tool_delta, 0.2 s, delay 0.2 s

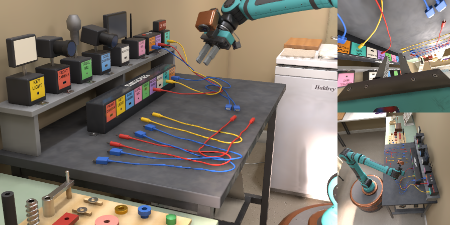R 123 321 1521, -54 72 -44, 65 1 -76, 27. Camera 463, 0 32 95, 100 -1 0

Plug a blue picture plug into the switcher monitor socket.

R529613535458500459500
